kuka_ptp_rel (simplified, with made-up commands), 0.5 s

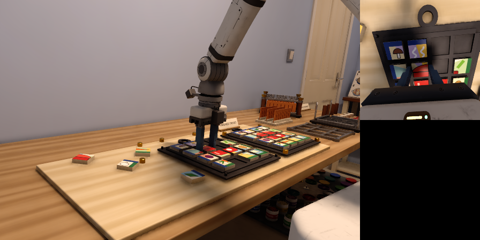R joints 4 40 106 0 33 -11, 586 -39 41, 1 0 -100, 12 -99 0, 45. Torso joints 537. Base. Camera -15 506 292, 79 -58 -21, -58 -81 6

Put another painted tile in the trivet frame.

PTP_REL {A1 -2.02, A2 -1.16, A3 -1.90, A4 -0.13, A5 3.13, A6 6.23}
